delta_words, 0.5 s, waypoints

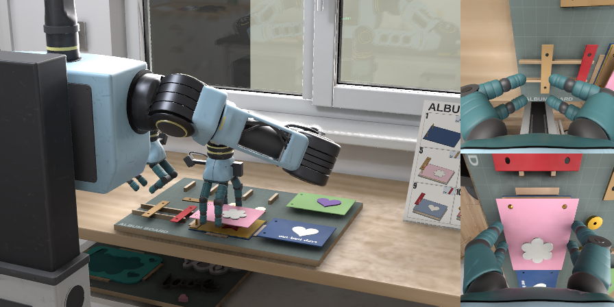R -27 661 1649, 0 100 0, 40 0 92, 102, tips 19 -59 131, 19 59 131, -19 59 131, -19 -59 132. L -202 643 1727, 0 100 0, 91 0 -41, 28, tips 19 22 109, 19 -22 110, -19 -22 109, -19 22 109. Base. Camera 1513, 0 30 95, 100 1 0

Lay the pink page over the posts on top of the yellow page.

R right 2 down 4 near 2 close 15t500505501i500491502m500492502r500507502 L right 0 open 1t500500500i500499500m500500500r500500500 B500500500
